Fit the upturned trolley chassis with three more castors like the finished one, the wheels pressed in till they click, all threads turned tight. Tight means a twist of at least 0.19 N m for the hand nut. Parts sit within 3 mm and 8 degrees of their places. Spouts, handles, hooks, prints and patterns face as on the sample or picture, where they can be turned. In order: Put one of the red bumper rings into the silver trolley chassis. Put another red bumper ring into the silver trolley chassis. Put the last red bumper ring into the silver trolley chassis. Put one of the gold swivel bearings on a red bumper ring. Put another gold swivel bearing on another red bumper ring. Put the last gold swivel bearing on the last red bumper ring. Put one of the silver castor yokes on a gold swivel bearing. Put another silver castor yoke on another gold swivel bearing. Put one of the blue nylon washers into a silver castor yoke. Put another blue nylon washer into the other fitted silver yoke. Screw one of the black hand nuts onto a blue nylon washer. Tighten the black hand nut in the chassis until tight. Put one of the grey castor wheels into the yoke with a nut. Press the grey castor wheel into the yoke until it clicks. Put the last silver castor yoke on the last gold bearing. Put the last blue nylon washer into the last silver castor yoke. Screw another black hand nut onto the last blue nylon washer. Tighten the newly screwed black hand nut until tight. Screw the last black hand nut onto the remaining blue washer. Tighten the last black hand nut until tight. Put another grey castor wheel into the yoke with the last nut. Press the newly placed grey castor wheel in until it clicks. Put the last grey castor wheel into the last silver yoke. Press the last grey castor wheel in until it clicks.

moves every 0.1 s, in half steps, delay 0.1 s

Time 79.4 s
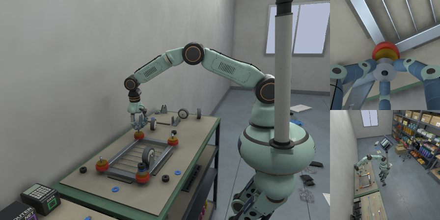C520 R456626536502600504401503484030t500477646i519511646m480511646e533529517

R500524500
R500526500
R501522499
R501512499
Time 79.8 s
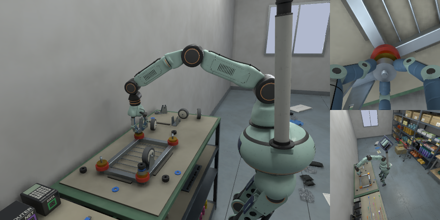C520 R456632536502600504401503484030t500477646i519511646m480511646e532531518

R500504500
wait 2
Rt500509496i490492495m512493494
Rt500501500i499500500m501500500
Rt500498500i502501500m498501500
Rt500496500i503502500m497502500
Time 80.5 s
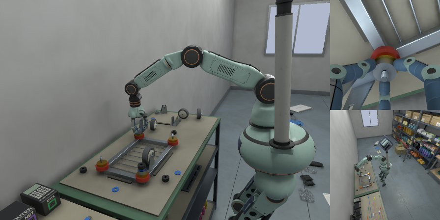C520 R456633536502600504401503484032t500476646i521512646m478512646e531532518

R500500500t500491500i508504500m493505500
Rt500491500i508505500m492505500
Rt500494500m495503500
Rt500498500
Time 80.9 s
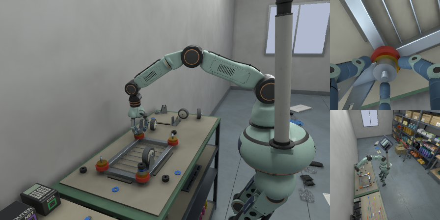C520 R456633536502600504401503484050t500467646i528516646m472516646e531532518

hold
R500498500
R500486500
R500464500
R497438508500506500500
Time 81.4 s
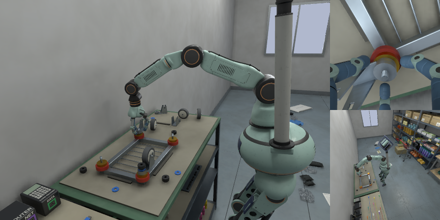C520 R456631536502600504401503484052t500466646i530517646m471517646e532532517

R495416524500516500500
R487420550499532501500
R479454580497550503500
R473486604497564503500
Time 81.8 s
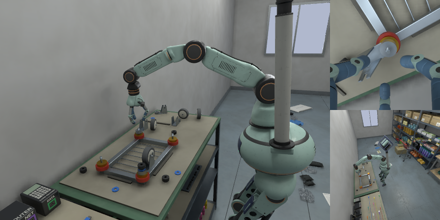C520 R455616541502600504400502496052t500466646i530517646m471517646e534527519

R472512611500568503500
R473534604500566506500
R477552595501562513500
R481556583502552517500
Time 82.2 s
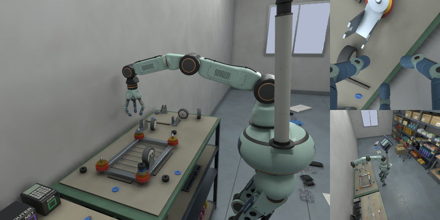C520 R450616563500600502410500543052t500466646i530517646m471517646e530547531

R486546562504540516500
R490530536502524511500
R495514515501510507500
hold
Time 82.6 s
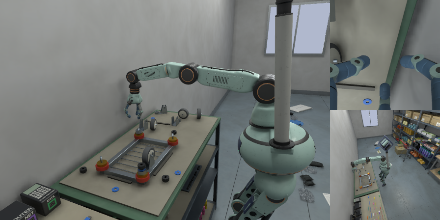C520 R447626577491600504428491568052t500466646i530517646m471517646e531557538

hold
hold
B500499500
B500496500
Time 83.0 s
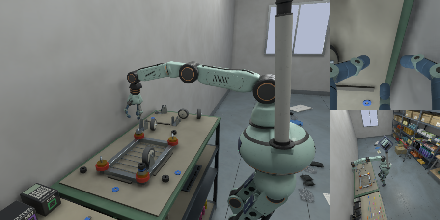C520 R446627578490599504428490569052t500466646i530517646m471517646e531555538

B500492500
B499488500
R500500503 B499483500
B499479500
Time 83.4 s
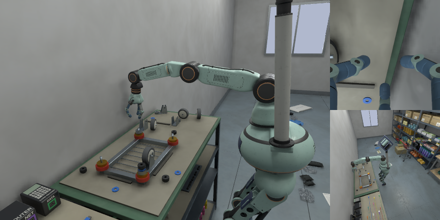C520 R448627581490599505428489569052t500466646i530517646m471517646e532555541

B499476500
B499473499
B499470499
B498468500
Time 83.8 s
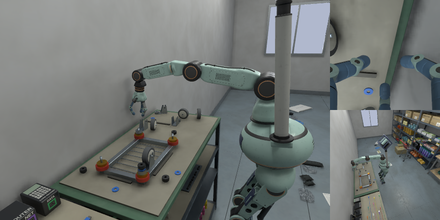C520 R453626591490599505428489569052t500466646i530517646m471517646e537556550

B498466500
B498464500
B498462500
B498462500
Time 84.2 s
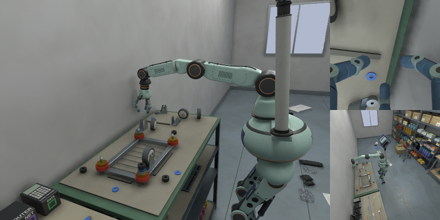C520 R459627605490599505428489569052t500466646i530517646m471517646e543556564

B498462499
B498462499
B499463500
B499465500
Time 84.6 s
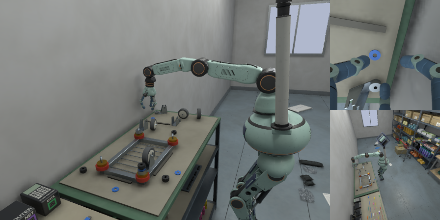C520 R467626620490599505429489569052t500466646i530517646m471517646e550556579

B498466500
B498468500
B499471500
B499474499
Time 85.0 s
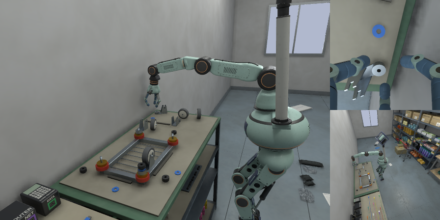C520 R473626633490599505429489569052t500466646i530517646m471517646e557556592

B499478499
B499481500
B499485500
B499489500
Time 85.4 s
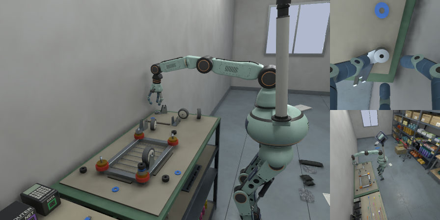C520 R477626642490599504429489569052t500466646i530517646m471517646e561556601

B500493500
hold
hold
hold
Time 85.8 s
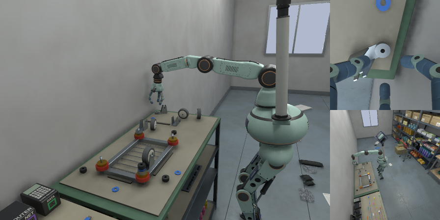C520 R478627644490599504429489569052t500466646i530517646m471517646e563556604

hold
hold
hold
hold
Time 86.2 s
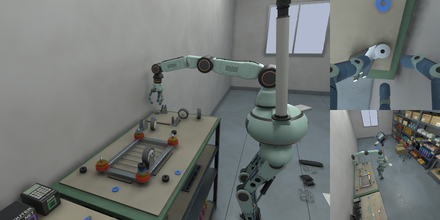C520 R478627644490599505429489569052t500466646i530517646m471517646e563556604

R499516499500498500500
R499532499501496501500
R497546500501496501500
R496548498501496501500
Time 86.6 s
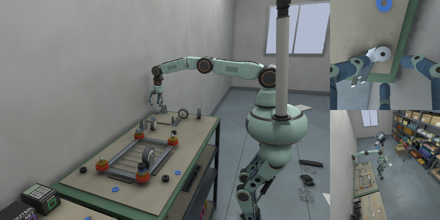C520 R478631644489599505428489568052t500466646i530517646m471517646e562557604

R499554499500496500500
R499550499
R499538501501498501500
R500526500
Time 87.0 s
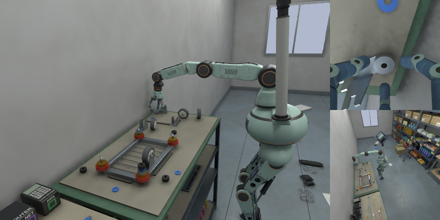C520 R477642644489599505426489566052t500466646i530517646m471517646e562563604

R500516500
R500512500
hold
hold
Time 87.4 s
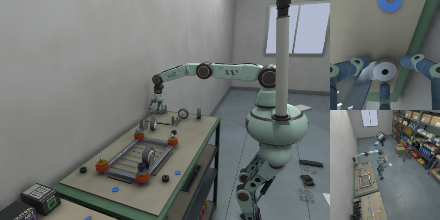C520 R477645644488599505426488566052t500466646i530517646m471517646e562565604

Rt500504500i496497500m504498500
Ri492495500
Rt500505500i497498500
Rt500504500i497498500m504498500
Rt500505500i497498500
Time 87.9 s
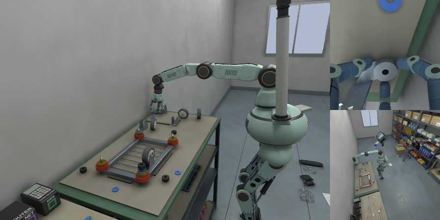C520 R477645644488599505426488566043t500470646i525514646m474515646e562565604

Rt500501500i499500500m501500500
Rt500504499i495497499m505497499
Rt500508498i491495497m509495497
Rt500509497i490494496m510494496
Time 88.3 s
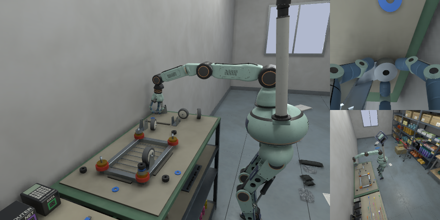C520 R477645644488599505426488566035t500474646i522513646m478513646e562565604

Rt500504499i494497498m505497498
Rm506497498
R509500495499500496500t500505498i493496497m507496497
R517500492496500490500t500506498i492495497m508495497
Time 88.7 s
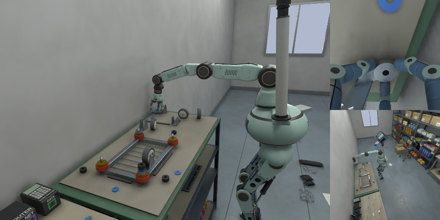C520 R478645644489599505426488566033t500476646i521512646m479513646e561565604

R522500491495500488500i491495496m509494496
R523500490496500490500i491497497
R523500490496500490500
R522500491495500491500
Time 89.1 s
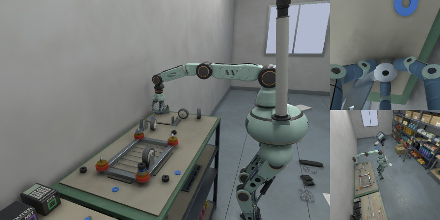C520 R482645642497600502425496566031t500477645i520511645m479513646e561565604

R514500495
Rt500503499i493498498m507495497
R501500499500500497500
Rt500501499i495499498m506497498
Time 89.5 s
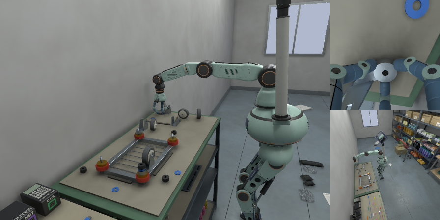C520 R485645641499600500425500566031t500477646i520511645m479512646e562563604

R500500500500500500500
R501500499t500502499
hold
hold
